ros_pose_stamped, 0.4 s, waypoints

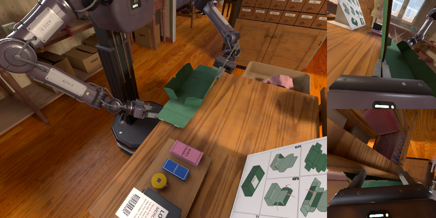R 323 -214 736, 68 60 -43, -74 56 -38, 92. L 511 101 815, -6 -97 -23, -97 1 23, 3. Base. Camera 655 -658 1324, -38 58 -72, 86 51 -4
right_pose: {position: {x: 0.3231, y: -0.2139, z: 0.7358}, orientation: {x: -0.462, y: 0.707, z: 0.077, w: 0.529}}
right_gripper: {position: 0.0918}
left_pose: {position: {x: 0.5113, y: 0.1005, z: 0.8152}, orientation: {x: 0.602, y: -0.504, z: 0.367, w: 0.499}}
left_gripper: {position: 0.0027}
base: {forward: 0.0000, left: 0.0000, turn_left: 0.000}

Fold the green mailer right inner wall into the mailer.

right_pose: {position: {x: 0.3311, y: -0.1912, z: 0.7982}, orientation: {x: -0.463, y: 0.700, z: 0.085, w: 0.538}}
right_gripper: {position: 0.0919}
left_pose: {position: {x: 0.5111, y: 0.0999, z: 0.8141}, orientation: {x: 0.600, y: -0.507, z: 0.367, w: 0.498}}
left_gripper: {position: 0.0000}
base: {forward: 0.0002, left: 0.0004, turn_left: 0.000}
